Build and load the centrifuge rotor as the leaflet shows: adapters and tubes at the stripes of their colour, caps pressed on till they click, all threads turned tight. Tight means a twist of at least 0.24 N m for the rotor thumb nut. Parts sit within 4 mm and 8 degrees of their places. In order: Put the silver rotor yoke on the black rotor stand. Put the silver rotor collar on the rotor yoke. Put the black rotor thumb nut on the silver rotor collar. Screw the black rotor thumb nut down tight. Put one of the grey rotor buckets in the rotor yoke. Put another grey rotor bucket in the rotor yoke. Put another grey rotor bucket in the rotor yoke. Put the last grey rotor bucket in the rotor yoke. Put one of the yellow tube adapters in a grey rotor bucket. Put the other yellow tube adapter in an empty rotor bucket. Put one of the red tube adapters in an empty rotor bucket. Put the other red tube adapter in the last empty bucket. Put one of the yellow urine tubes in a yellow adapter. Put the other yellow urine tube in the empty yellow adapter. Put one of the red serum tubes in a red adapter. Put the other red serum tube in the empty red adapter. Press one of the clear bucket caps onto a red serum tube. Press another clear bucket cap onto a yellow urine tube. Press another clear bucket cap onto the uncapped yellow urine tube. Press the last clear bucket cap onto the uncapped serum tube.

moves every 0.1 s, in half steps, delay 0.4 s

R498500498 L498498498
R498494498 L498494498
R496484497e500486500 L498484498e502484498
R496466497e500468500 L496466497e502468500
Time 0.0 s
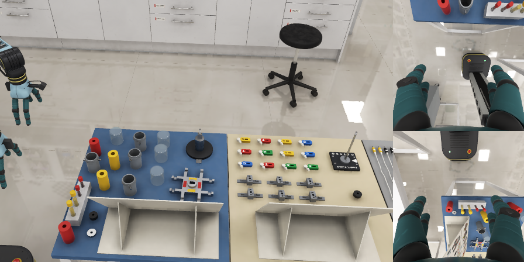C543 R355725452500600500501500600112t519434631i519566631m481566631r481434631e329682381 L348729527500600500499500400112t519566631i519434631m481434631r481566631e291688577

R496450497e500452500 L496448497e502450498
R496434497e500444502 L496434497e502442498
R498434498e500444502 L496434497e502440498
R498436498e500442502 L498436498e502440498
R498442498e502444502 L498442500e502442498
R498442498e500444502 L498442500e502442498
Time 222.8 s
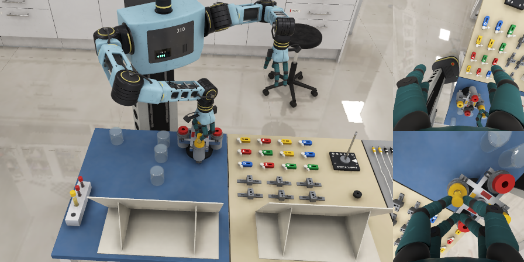C543 R511765536499600500447499585015t519483631i519514631m481507630r481496630e446684504 L585726590500600500522500402112t519566631i519434631m481434631r481566631e579691663

Rt500504499i500493498m500494498r500506498
Rt500501500i500501500m500501500r500501500
Rt500498500i500502500m500502500r500498500
Rt500496500i500504500m500504500r500496500
Rt500492500i500506500m500511500r500487500
Rm500511500r500486500
Rt500499500i500503500r500488500
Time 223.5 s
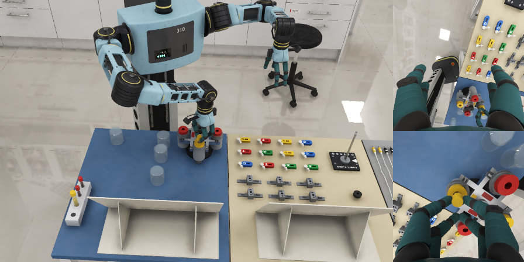C543 R511765536500600500447500585017t519483631i519515631m481508631r481495631e446684504 L585726590500600500522500402112t519566631i519434631m481434631r481566631e579691663

Rt500503500
Rm500502500
hold
hold
hold
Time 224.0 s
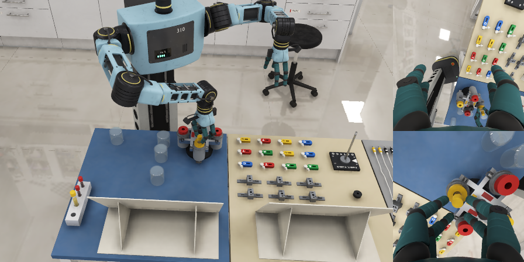C543 R511765536500600500447500585029t519476631i519521631m481519631r481481631e446684504 L585726590500600500522500402112t519566631i519434631m481434631r481566631e579691663

R498476502
R492456499500502500500
R467444482500508500500
R434448462500518500500
R401464440500528500500e388470470
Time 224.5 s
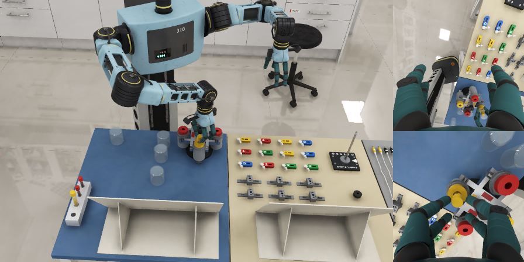C543 R511765536500600500447500585026t519479631i519521631m481521631r481479631e446684504 L585726590500600500522500402112t519566631i519434631m481434631r481566631e579691663

R379478427500538500500e366474476
R366490419500544500500e352480488 Le500500498
R362498418500548502500e348488499
R362498418500552502500e343494512 Le500494500
R362500420502554502500e343498527
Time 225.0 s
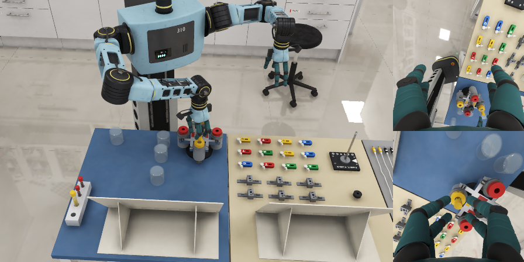C543 R501756529500600500456500590026t519479631i519521631m481521631r481479631e430678499 L585726590500600500522500402112t519566631i519434631m481434631r481566631e578691663

R362500418502556502500e349502540
R360502418500558502500e356506553
R360502418500560502500e362510565
R360500418500562502500e375514573
R360500418500562502500e390516578
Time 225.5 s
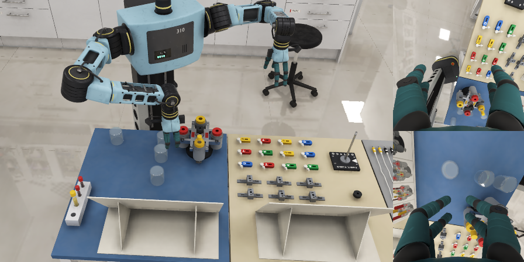C543 R474755513501600500489500599026t519479631i519521631m481521631r481479631e399677502 L585726590500600500522500402112t519566631i519434631m481434631r481566631e578691663

R360502418500562502500e407516577
R360502418500560502500
R361502416500558502500
R360500418500556502500
R360502418500556502500
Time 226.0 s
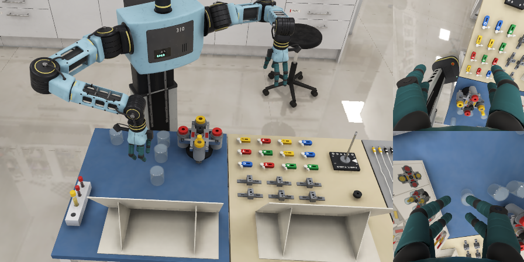C543 R447755496501600500530499595026t519479631i519521631m481521631r481479631e374679516 L585726590500600500522500402112t519566631i519434631m481434631r481566631e578691663

R360504418500554502500
R362510418500550502500
R371522424498544502500
R386536433497538504500
R413550452497530504500
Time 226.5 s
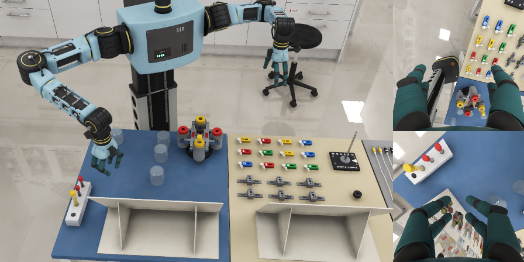C543 R420756479501600501564499576026t519479631i519521631m481521631r481479631e363682528 L585726590500600500522500402112t519566631i519434631m481434631r481566631e579691663

R443554469497522504500
R470542484
R487524494498506502500
hold
hold
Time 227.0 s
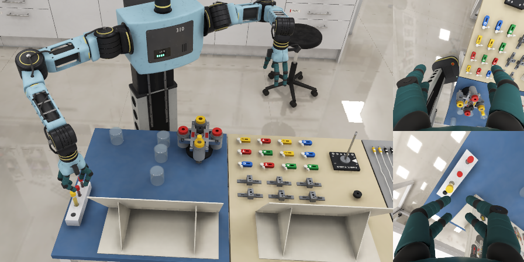C543 R397763465501600500584499555026t519479631i519521631m481521631r481479631e363682529 L585726589500600500522500402112t519566631i519434631m481434631r481566631e579691663

hold
hold
hold
R502498502
hold
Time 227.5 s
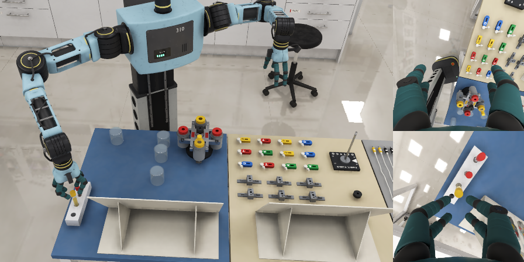C543 R395766464500600499585500553026t519479631i519521631m481521631r481479631e363683528 L585726590500600500522500402112t519566631i519434631m481434631r481566631e579691663

R503498505
hold
hold
R500500502
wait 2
R498512500502500500500
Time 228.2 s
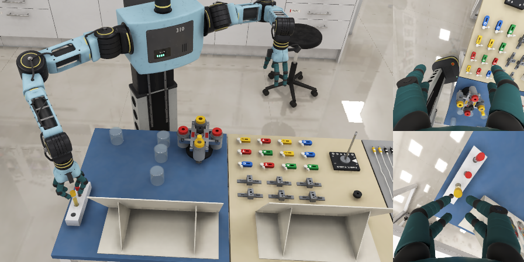C543 R396766464500600499585500553026t519479631i519521631m481521631r481479631e363683528 L585726590500600500522500402112t519566631i519434631m481434631r481566631e579691663

R498526500
R498538500
R500542500
R500540502
R500532502
R499522504
R500510502
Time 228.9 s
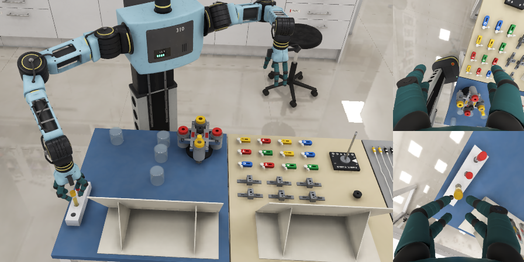C543 R395771464500600501585500552026t519479631i519521631m481521631r481479631e365683526 L585726590500600500522500402112t519566631i519434631m481434631r481566631e579691663

hold
hold
hold
Rt500505500i500494500m500495500r500505500
hold
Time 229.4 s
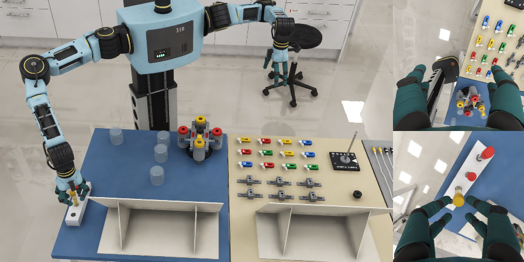C543 R396776464500600501585500553026t519479631i519521631m481521631r481479631e366684524 L585726590500600500522500402112t519566631i519434631m481434631r481566631e579691663

Rt500505500i500494500r500505500
Rt500505500i500494500m500495500r500505500
Rt499500500i500499499m500496500r500505500
Rt500499500m500495500r500505500
Rm500495500r500505500
Rm500495500r500505500
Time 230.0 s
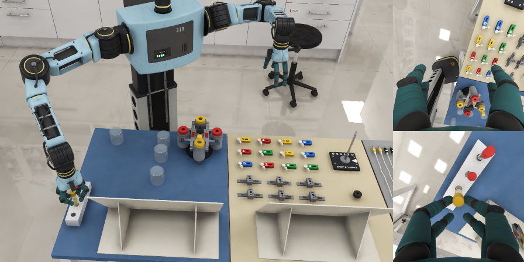C543 R396776464500600500585500553017t519484631i519516632m481516631r481484631e366684524 L585726590500600500522500402112t519566631i519434631m481434631r481566631e579691663

Rm500495500r500505500
Rm500495500r500505500
Rm500495500r500504500
Rt500504499i500496499m500497498r500504498
Rt500507498i500491497m500493496r500508496
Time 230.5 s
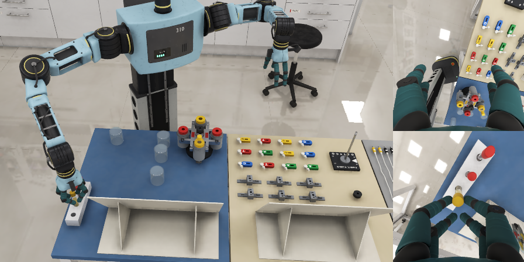C543 R396776464500600500585500553018t519483631i519516631m481509631r481492631e366684524 L585726590500600500522500402112t519566631i519434631m481434631r481566631e579691663

Rt500505498i500494498m500496497r500505497
R500496502i500493498m500495498r500505498
R500492502t500504499r500505498
R500478502
R500462502i500492498m500494498
R508438510r500506497
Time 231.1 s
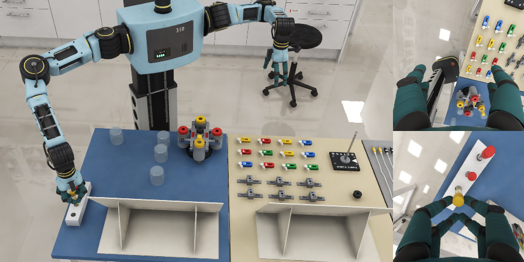C543 R396776464500600500585500553015t519484631i519516631m481507630r481494631e366684524 L585726590500600500522500402112t519566631i519434631m481434631r481566631e579691663

R524416525500498500500t500505498i500492497m500494497
R550410548500496500500t500506498i500491497m500493497r500508497
R580420573500492500500t500507498i500490496m500491496r500509496
R605438594500492500500t500507497i500488495m500490495r500510495
R619456607502490500500t500508497i500487495m500489495r500511494
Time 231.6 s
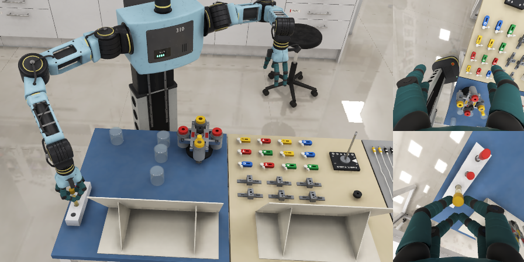C543 R396769464500600500585500553015t519484631i519515631m481506631r481494631e364683528 L585726589500600500522500402112t519566631i519434631m481434631r481566631e579691663

R624466612502490498500r500512494
R626472614502488498500t500508497m500489494
R626474614502488498500
R626474614502486498500
R625474616502486498500e551492432
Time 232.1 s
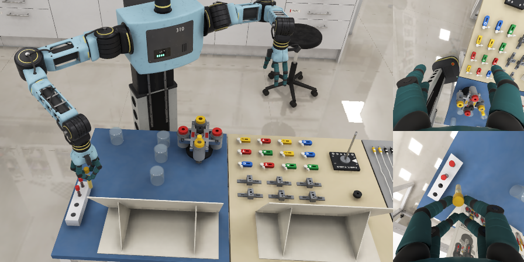C543 R414755480499600499582501557014t519485631i519515631m481506630r481495630e361682532 L585726590500600500522500402112t519566631i519434631m481434631r481566631e579691663

R625474616502486498500e569488419
R625474616502486498500e590486408
R626474614502486498500e610484406
R626474614502486498500e635482406
R625474616502486498500
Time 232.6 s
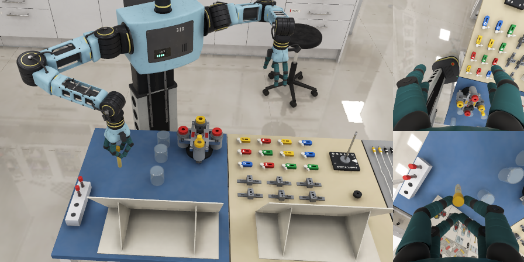C543 R439750502500600499577501564014t519485631i519515631m481506630r481495630e369681521 L585726590500600500522500402112t519566631i519434631m481434631r481566631e579690663

R625474616502486498500
R625474618502486498500i500486494
R625474618502486498500
R625474616502486498500e695488488
R625474616502486498500e691490510
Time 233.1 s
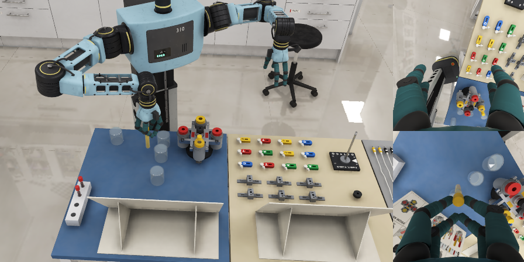C543 R465745524499600499571501571014t519485631i519515631m481506630r481495630e396677503 L585726590500600500522500402112t519566631i519434631m481434631r481566631e579691663

R623476616503488496500e681490531
R622482615501490496500e670498547
R616492610501490496500e656502561
R599508595e626510559
R572528572503494496500e590516551
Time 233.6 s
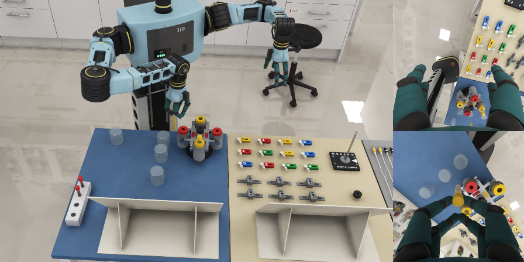C543 R490740546499600500564501577014t519485631i519515631m481506630r481495630e435675500 L585726590500600500522500402112t519566631i519434631m481434631r481566631e578691663

R542534546
R520526524
hold
hold
hold
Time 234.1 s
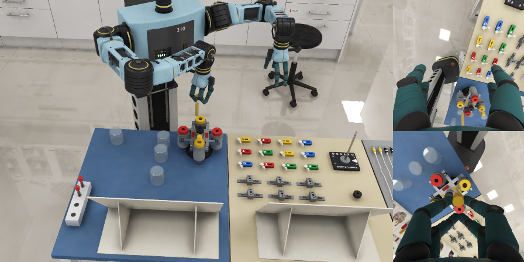C543 R511741565499600500559501581014t519485631i519515631m481506630r481495630e459677511 L586726590500600500522500402112t519566631i519434631m481434631r481566631e579691663

hold
R498500502
hold
R496500499
R494500499
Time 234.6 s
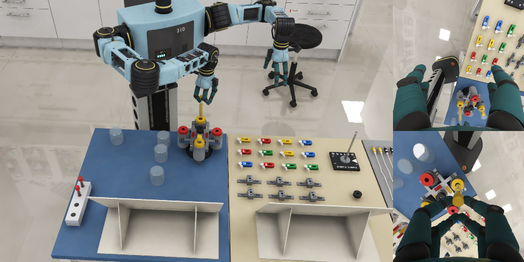C543 R513743567500600500559499581014t519485631i519515631m481506630r481495630e460678512 L585726590500600500522500402112t519566631i519434631m481434631r481566631e579691663

hold
R496500501
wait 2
R498516500500500502500
R498534498
R498550498
R498556500
R498560502
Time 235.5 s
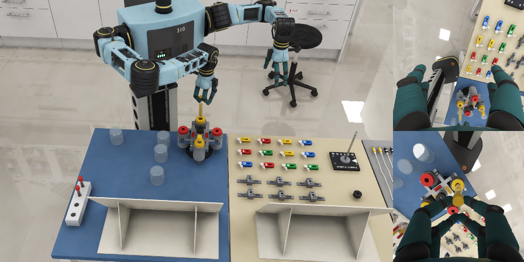C543 R512744566500600500559499581014t519485631i519515631m481506630r481495630e460678511 L585726590500600500522500402112t519566631i519434631m481434631r481566631e579691663

R498560502
R498560502
R496558499
R496550499
R496540501
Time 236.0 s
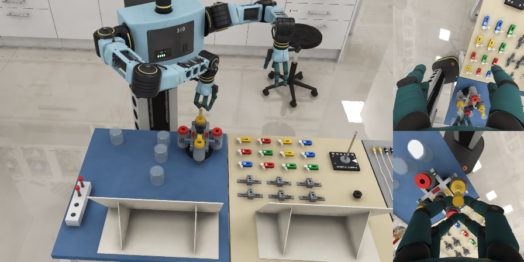C543 R513754566499600500559500581014t519485631i519515631m481506630r481495630e461683512 L585726590500600500522500402112t519566631i519434631m481434631r481566631e579691663

R496524501
hold
hold
hold
R498500502
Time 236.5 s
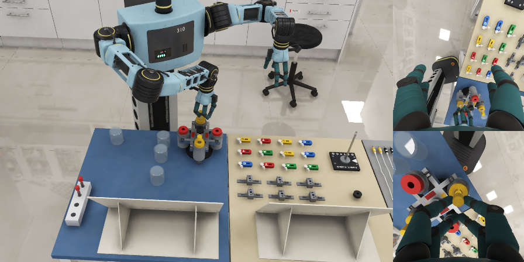C543 R512764566499600500559500581014t519485631i519515631m481506630r481495630e461688513 L585726590500600500522500402112t519566631i519434631m481434631r481566631e579691663

hold
Rt500504499i500493497m500494497r500506497
Rt500499500i500499500m500499500r500499500
Rt500498500i500502500m500502500r500498500
Rt500496500i500504500m500504500r500496500
Rt500493500i500508500m500512500r500488500
Rm500512500r500487500
Rt500499500i500502500
hold
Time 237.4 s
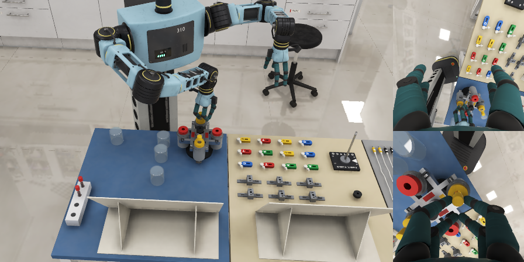C543 R513765566499600500559500581019t519482631i519517631m481508630r481492631e461689513 L585726590500600500522500402112t519566631i519434631m481434631r481566631e579691663

Rm500503500
hold
hold
R498476500t500502499i500496499m500497499r500504499
R493454495t500509497i500486495m500486496r500514496
R468442472500508500500t500503499i500494499m500495499r500505499
